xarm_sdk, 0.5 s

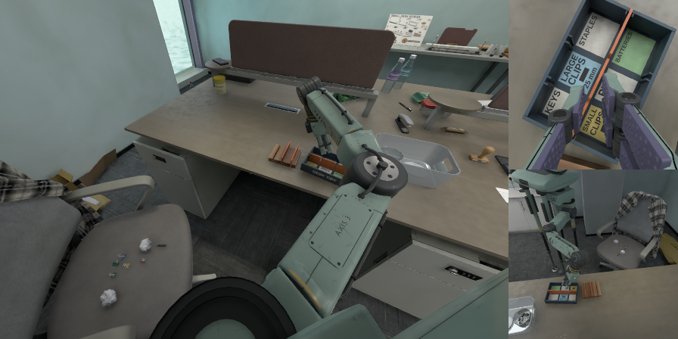R 667 -506 860, -22 -39 -89, -87 49 1, 17. Base. Camera 231 -29 1326, 65 -25 -72, -36 -93 0
arm.set_servo_cartesian([666.5, -505.7, 859.8, 179.7, -26.7, -119.0])
arm.set_gripper_position(123)
base.move(0.0, 0.0, 0.0)

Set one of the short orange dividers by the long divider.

arm.set_servo_cartesian([690.0, -482.9, 862.2, 179.8, -26.5, -97.5])
arm.set_gripper_position(198)
base.move(0.1, 0.0, 0.0)
